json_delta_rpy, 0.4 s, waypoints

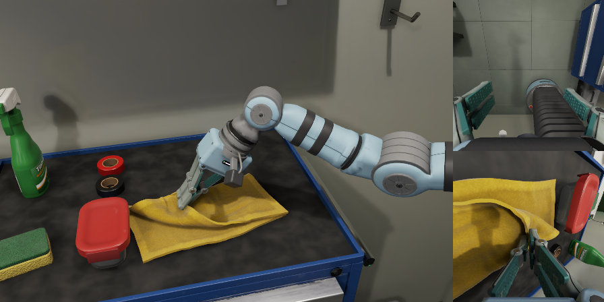R 605 -520 1000, 59 -11 -80, 81 3 59, 2. L 552 212 951, 0 0 -100, 0 -100 0, 120. Camera 651 82 1496, -17 -82 -55, -98 21 -2

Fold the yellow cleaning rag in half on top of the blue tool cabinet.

{"right": {"position": {"x": 0.2, "y": 5.7, "z": 14.5}, "rotation": {"roll": 0.1, "pitch": 0.0, "yaw": 0.1}, "grip": 0.00}, "left": {"position": {"x": -0.2, "y": 0.2, "z": 0.0}}}
